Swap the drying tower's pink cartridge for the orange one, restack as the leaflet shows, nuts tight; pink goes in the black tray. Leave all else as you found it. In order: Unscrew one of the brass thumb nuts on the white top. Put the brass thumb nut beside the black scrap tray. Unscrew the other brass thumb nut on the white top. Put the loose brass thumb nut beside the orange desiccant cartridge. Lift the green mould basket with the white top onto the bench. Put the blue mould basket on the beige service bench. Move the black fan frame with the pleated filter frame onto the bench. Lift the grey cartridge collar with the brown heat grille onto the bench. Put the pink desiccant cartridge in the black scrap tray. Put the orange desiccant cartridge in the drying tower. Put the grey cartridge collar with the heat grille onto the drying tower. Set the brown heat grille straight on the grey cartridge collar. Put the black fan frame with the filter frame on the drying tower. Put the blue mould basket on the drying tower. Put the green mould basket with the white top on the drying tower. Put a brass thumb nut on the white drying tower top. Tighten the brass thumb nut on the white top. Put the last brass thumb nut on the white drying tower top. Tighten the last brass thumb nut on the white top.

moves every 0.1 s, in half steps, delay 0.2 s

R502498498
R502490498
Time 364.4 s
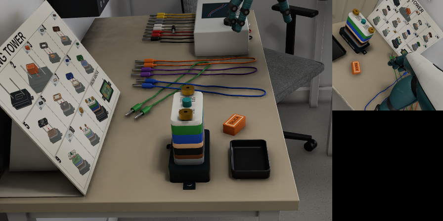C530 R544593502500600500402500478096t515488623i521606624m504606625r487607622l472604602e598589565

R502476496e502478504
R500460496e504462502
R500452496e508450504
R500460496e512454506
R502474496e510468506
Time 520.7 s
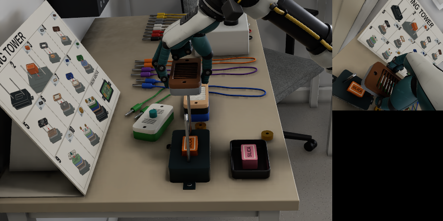C530 R499602454501600508400500509052t515513625i524581626m506581626r490543556l478542551e589596439

R501526494
hold
hold
hold
hold
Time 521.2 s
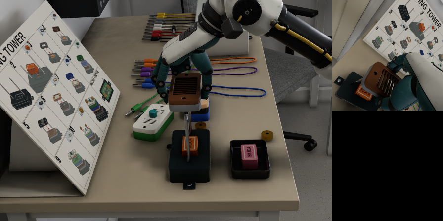C530 R499607451501600508400500509052t515513625i524581626m506581626r490543556l478542551e590598433

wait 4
R503504497502500500500
R503512497
R503514497502500500500
R502508498
R501502496
R501500494
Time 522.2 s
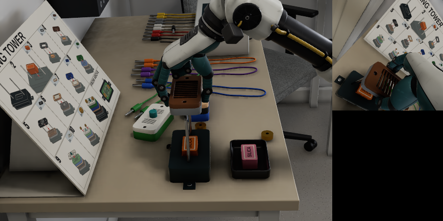C530 R499609451501600509400500509052t515513625i524581626m506581626r490543556l478542551e591598432

R501498496
R500498500
R501496504
R505496503
R506496501
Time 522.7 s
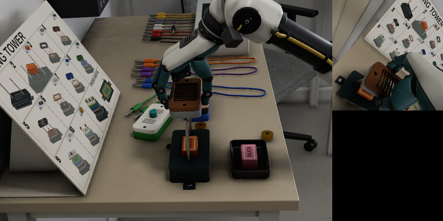C530 R499610451501600509400500509052t515513625i524581626m506581626r490543556l478542551e591598432

R507498496
R503500497
R502502498
hold
R502498498
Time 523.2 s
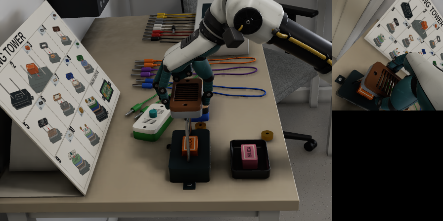C530 R499610451501600509400500509052t515513625i524581626m507581626r490543556l478542551e592599433

hold
hold
hold
R501504496
R501510494
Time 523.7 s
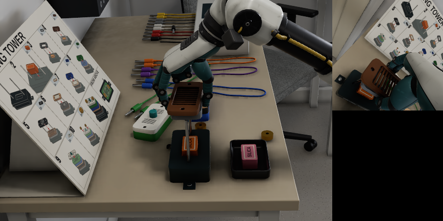C530 R499611451501600509400500509052t515513625i524581626m507581626r490543556l478542551e592599433

R499508496
R498500500
R501498504
R505498503
R508498500
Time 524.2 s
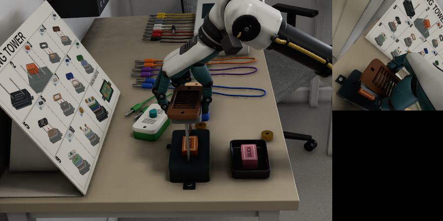C530 R499613451501600509400500509052t515513625i524580626m506580626r490543556l478542551e592599432

R507498496
R505502497
R502504498
hold
R502500498
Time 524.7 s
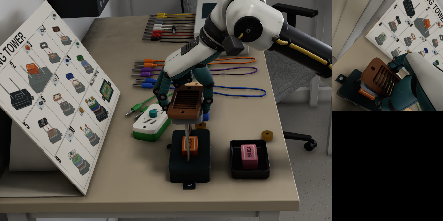C530 R499614451501600509400500509052t516513625i524580626m507580626r490543556l478542551e593600433

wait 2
R502496498
R502500498
R502524498
R502554498
R502576498
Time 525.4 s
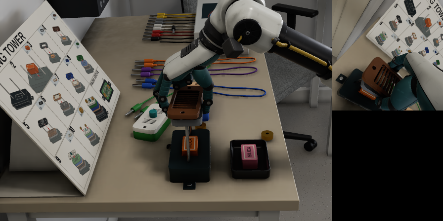C530 R499616451501600509400500509052t515513625i524580626m506580626r490543556l478542551e593600432

R502578498
R507598496
R509618494
R492504502500500498500
Ri500497499
